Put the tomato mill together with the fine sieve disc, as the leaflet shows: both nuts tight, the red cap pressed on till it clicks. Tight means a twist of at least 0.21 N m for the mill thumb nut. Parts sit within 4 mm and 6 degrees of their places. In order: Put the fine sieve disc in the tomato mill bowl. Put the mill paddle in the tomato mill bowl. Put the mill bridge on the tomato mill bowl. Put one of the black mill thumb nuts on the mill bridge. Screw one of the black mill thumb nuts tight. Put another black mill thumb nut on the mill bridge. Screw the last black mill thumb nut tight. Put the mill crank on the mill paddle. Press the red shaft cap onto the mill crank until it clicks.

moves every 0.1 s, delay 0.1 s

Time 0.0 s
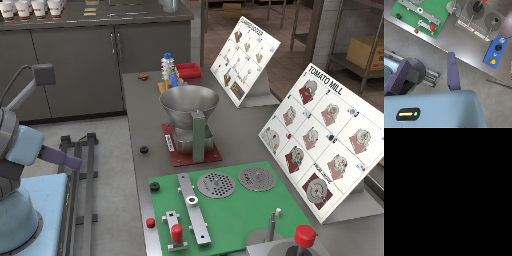C532 R461573343565567536570465438072e384522391

hold
R500502500
R500509500e500509500
R500517500e500518500
R500523500e500522500
R500526500e501521499
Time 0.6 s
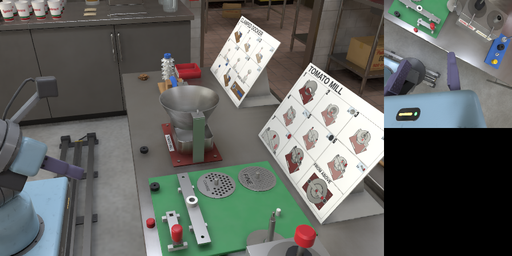C532 R461577343565567536570466438072e384526391

R500524500e501520499
R500522500e500520500
R500519500e500520500
R500519500e500521500
R500518500e499521501
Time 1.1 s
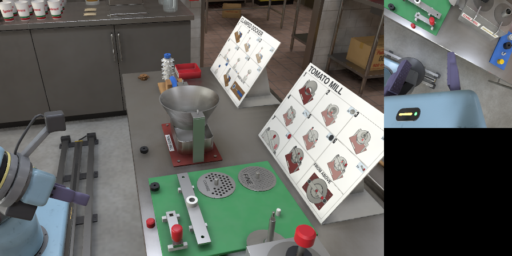C532 R461590343565567536570465438072e384537391

R500514500e499521501
R500507500
hold
R500500500
hold
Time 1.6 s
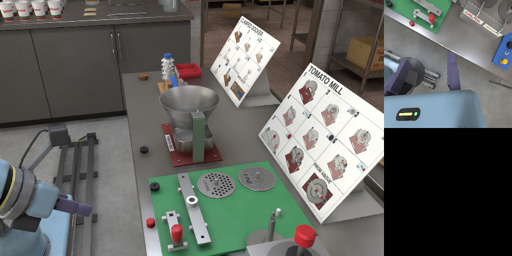C532 R461595343565567536570465438072e384545391

hold
B500503500
B500511500
B500524500
B500538500
B500549501
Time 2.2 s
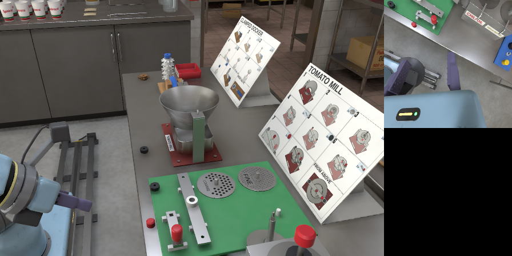C532 R460595348565567536570466438072e383545396

B499556501
B499560501
B500560501
B500557501
B500550500
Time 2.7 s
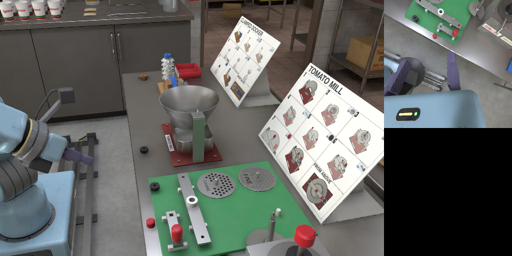C532 R453595377565567536570465438072e376545425

B500541500
B500528500
B500515500
hold
hold
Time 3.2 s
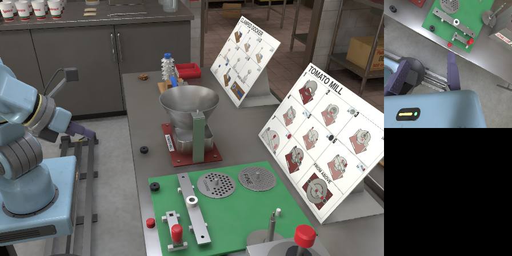C532 R449595397565567536570465438072e372545444

hold
hold
hold
hold
R506503502500501501500
R513506505499502502496
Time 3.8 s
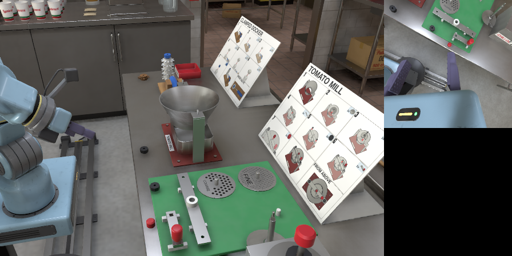C532 R449595396565567536570465438072e372545444

R524511510499504504500
R532515514499506506493
R540519516499507507500
R544521518499508507497
R546522518498508508500
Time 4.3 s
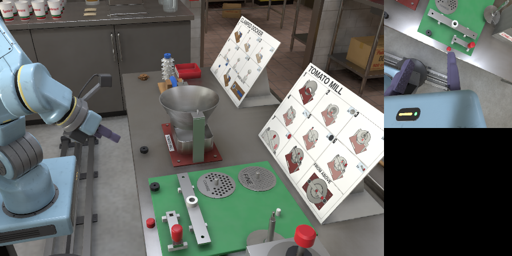C532 R463602402562573530568470433065e376545443

R546522519498508508496
R547522519499508508500
R546521519499509508496
R546521518499509508500
R546521519500509507497
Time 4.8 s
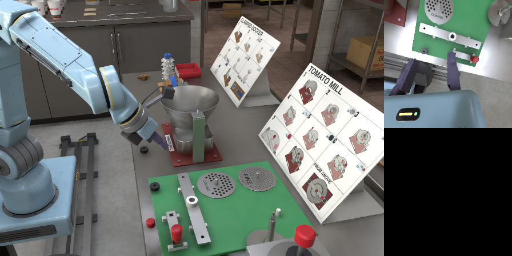C532 R488613412554582520561479423054e392547439

R546522519500509507500
R546522519500509508496
R546521518500509508500
R546521519500509508497
R546522520501509507500
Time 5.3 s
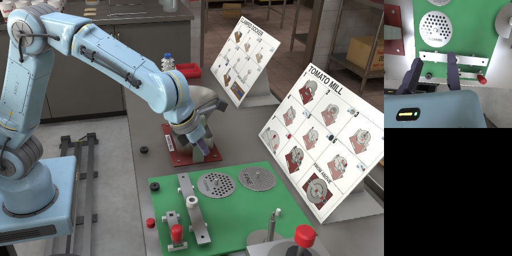C532 R510624421545588513551486415047e417555440

R545522519501509507496
R545522518501510507500
R545521519501510507497
R543522519501509507500
R538524517501508506500
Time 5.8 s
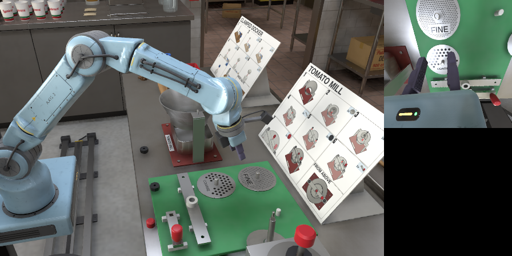C532 R537636433533594508535496406038e443572448

R529525512501506504500
R519524508501504503500
R509519504
R503512501
R500505500
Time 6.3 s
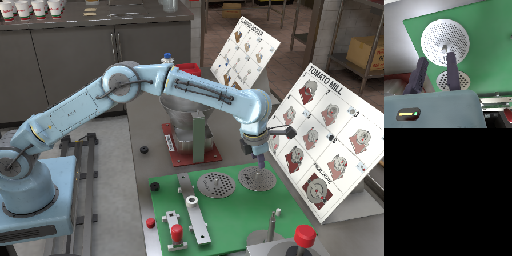C532 R551649439525597506525500403037e458590450

hold
hold
hold
hold
hold
R499506500
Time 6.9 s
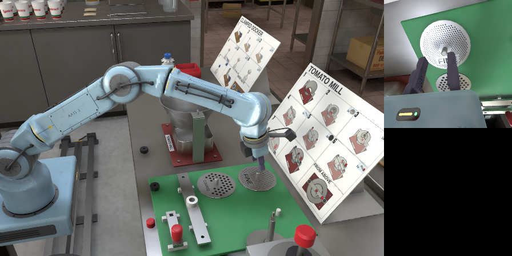C532 R551650439526596507526500403037e458590450

R499513500
R499519502
R499521502
R500515502
R500508501e500500497
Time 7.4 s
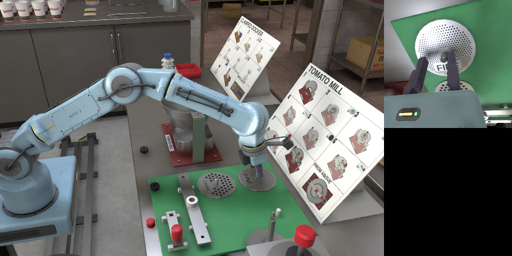C532 R550658440526596506526500403037e459592451

hold
hold
hold
R500500501500500500469
hold
hold
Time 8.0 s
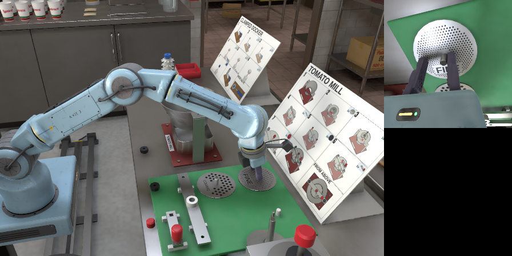C532 R550659440526596506525500403036e459592450

hold
hold
hold
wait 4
R500500499
hold
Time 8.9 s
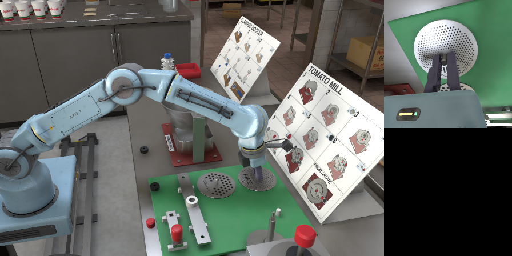C532 R550659440526596506525500403011e459592450

hold
hold
R500495500
R499489501
R497478504500499500500
R494469507500498500500
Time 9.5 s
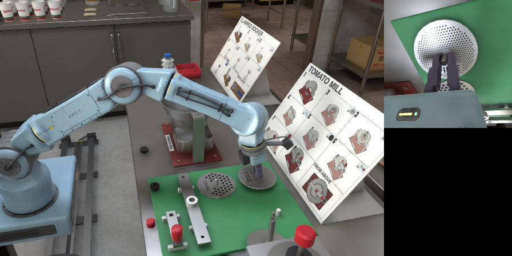C532 R550657440526596506525500403011e459591450

R488461512500497500500
R484457517500495500500
R481455521500494500500
R480456523500494500500
R479455523500494500500
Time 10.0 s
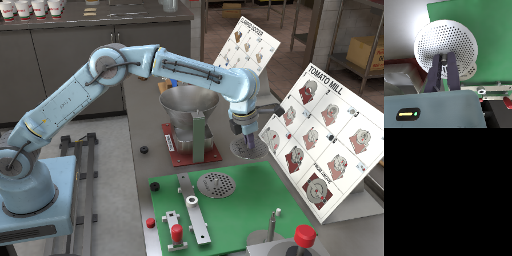C532 R543637447526596508533499405011e450580454

R479456523500494501500
R478460524500494501500
R477464526500494500500
R473472530500493500500
R470482533500493500500
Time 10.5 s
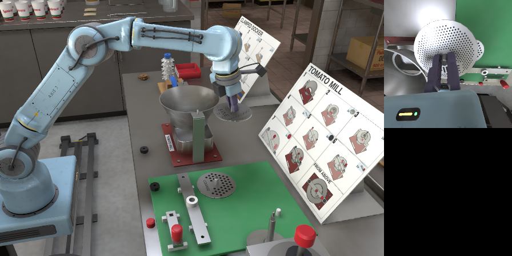C532 R531615461525596511543499410011e437568458

R467492537500494500500
R464497539500494501500
R464500539500494501500
R464502539500494500500
R468507535500494500500
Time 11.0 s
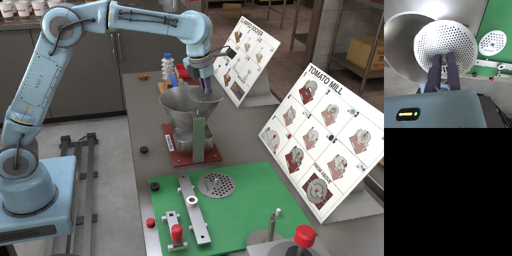C532 R511610482523596514555499416011e421558464

R474514528500495500500
R483520518500497501500
R491522509
R497519504500499500500
R499513502
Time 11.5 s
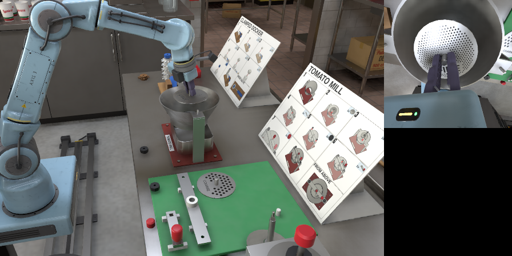C532 R501620493521597515560499420011e413554467

R500506500
hold
hold
hold
R499506499
R499514498
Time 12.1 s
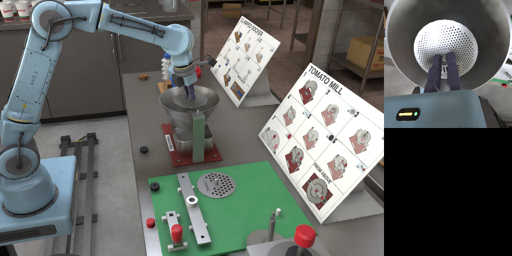C532 R501622494522596515560499420011e413555467

R499524497501500500500e506503497
R499531497e508504498
R499528498e507504501
R499521500500500500500e506503502
R499514500
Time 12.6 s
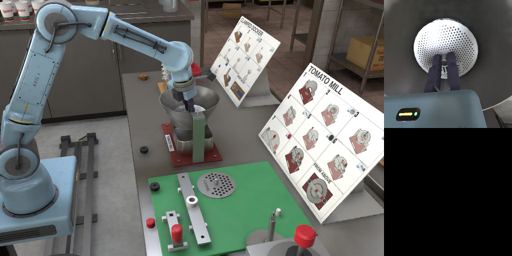C532 R501635492521596516560500420011e416556467

R500508500
R500504501
R500503500
hold
hold
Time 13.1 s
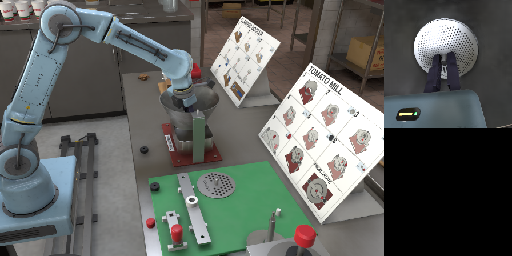C532 R501640493521596516560500420011e418557468

hold
R500501500500500500511
R500500500
hold
hold
hold
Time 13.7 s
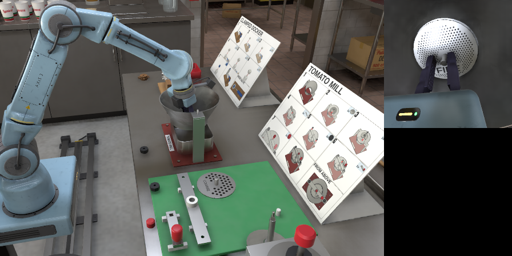C532 R500640492521596516560500420022e418557468

R501500499
hold
R501500499
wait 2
R500495500
R500488500
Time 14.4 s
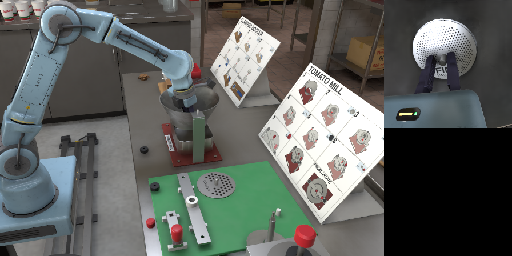C532 R501640492521596516560500420022e418557468

R500477500
R500469500
R500463500
R500460500
R501461495500501500500
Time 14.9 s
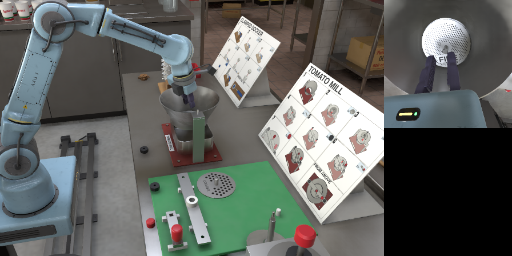C532 R501629492522596516560500420022e414555466

R503464488501502499503
R507473476502503497503
R510482465503504495504
R513491455504506494500
R515496448504507494500
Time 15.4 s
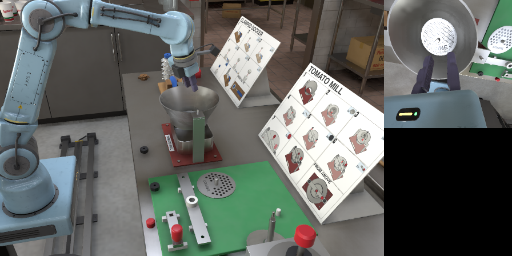C532 R503610482526595518557499418027e410552461

R515499446504507494500
R515500446504506493505
R515499444503507493500
R516500445503507493500
R515500447503506493500
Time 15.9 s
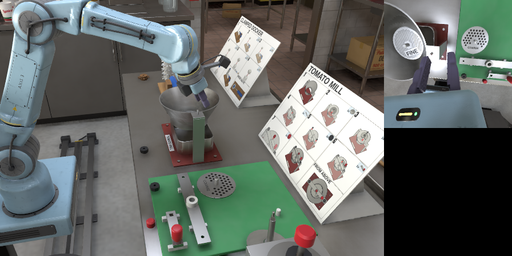C532 R512609453540590520546499411032e411552452

R515500446503506493504
R515502445503507492500
R515506447503507492503
R514512448502507493500
R514518449502507493500
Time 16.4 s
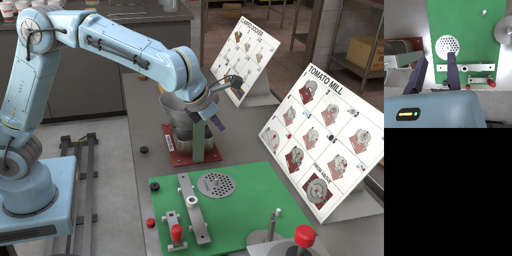C532 R520610424554582519534500406039e418555443

R514522450502507492500
R514523450502507492505e515513472
R514524451502507492500
R514525450502507492500
R514524455501506492500
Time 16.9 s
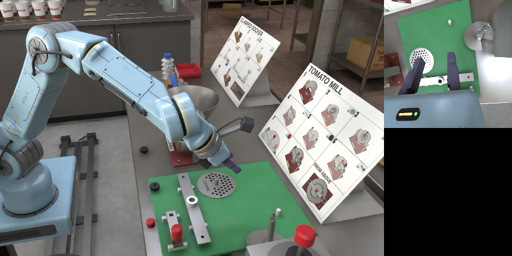C532 R528621397567573515522500402044e427562429

R515524460501505493500
R517523468500504495500
R518521479500503496503
R514514492
R510510499
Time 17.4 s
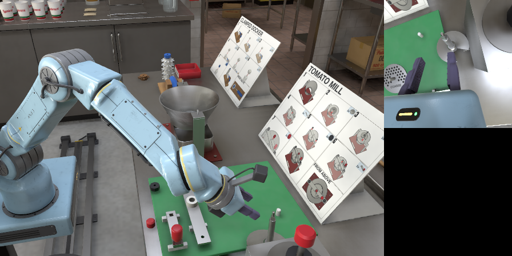C532 R536632378575566510513499401044e436572417

hold
R502501501
R500499500
hold
hold
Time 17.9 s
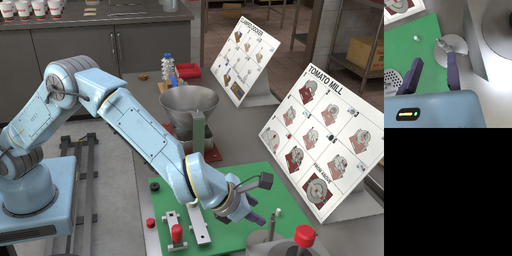C532 R539636377576565509512499401047e438575415

hold
R503502500499498500500
R506505500497495500500
R512510501495494500500
R515513502495494500500
R517514503
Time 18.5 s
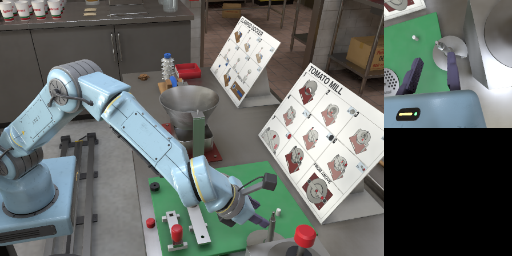C532 R541637377575565510517496402047e440577414

R515513503
R510509503
R505505502
hold
hold
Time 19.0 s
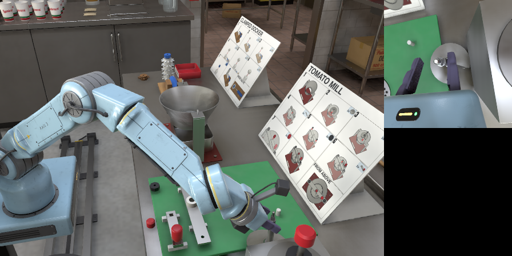C532 R548644378575565511521493403047e445583414

R500500500500500499461
hold
hold
hold
hold
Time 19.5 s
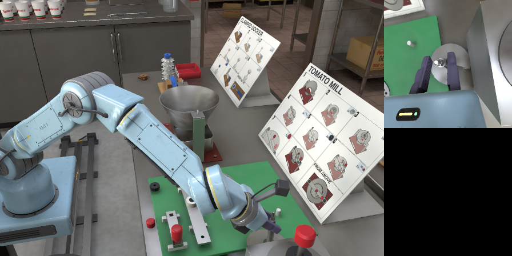C532 R548644378575565511521493402023e445583413

hold
hold
hold
R499495501
R499489502
R498478506500499500500
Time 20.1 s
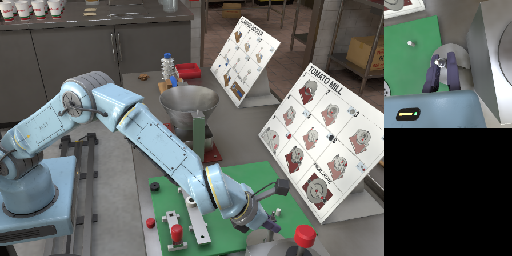C532 R548643379575565511521493403014e445583414

R496470512500498500500
R492464521500498500500
R489463528500497500500
R486462534501496500500
R485463535501495500500
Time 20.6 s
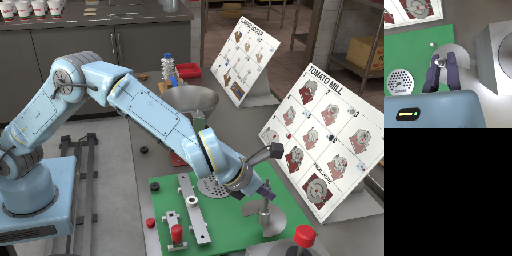C532 R544626389575565515525493404014e439574421

R485462537501495500500
R485462537501495500500
R485462538501495500500
R485463538501495501500
R485464538501496501500
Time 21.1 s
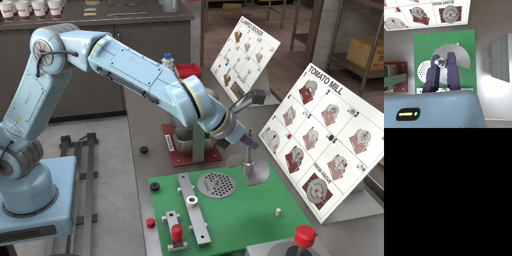C532 R536606409573565523534495406014e427562432

R485465539501496500500
R484471540501495500500
R483479542501495500500
R481487547501495500500
R480494549501495500500
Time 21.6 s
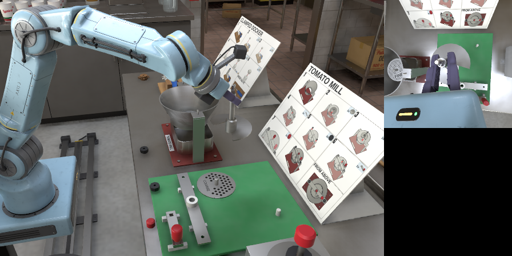C532 R527591431570565530542496409014e415554441

R480498549501495500500
R480499550501495500500
R479499550501496501500
R479499551501496501500
R479499550501495500500
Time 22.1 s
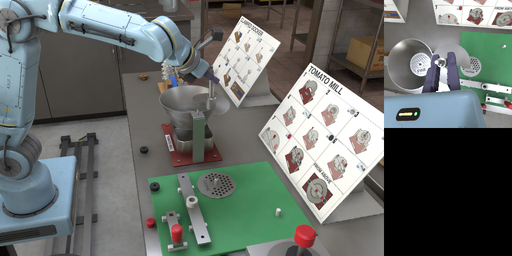C532 R516590459567565537550498413014e402549448

R480500549501495500500
R480501550501495501500
R480504549501495501500
R483512541501496500500
R486520532500497500500
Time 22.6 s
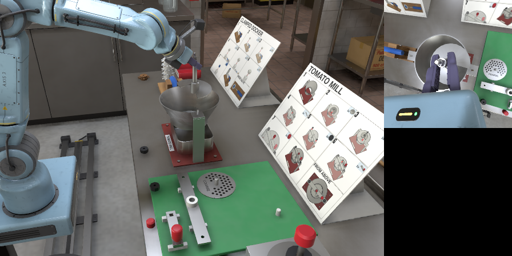C532 R505592485563564544557500418014e394547451

R492528519500498500500
R495534511
R499534503
R499531501500499501500
R499521500
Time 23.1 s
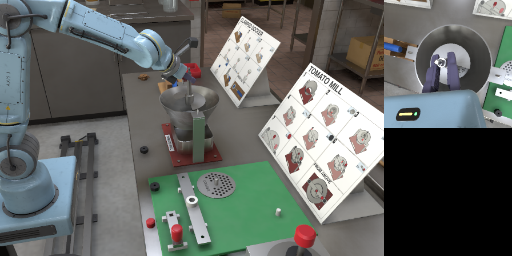C532 R502608493562564545559500419014e395547453

R499514500
R500506499
hold
hold
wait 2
R500501501501500499500
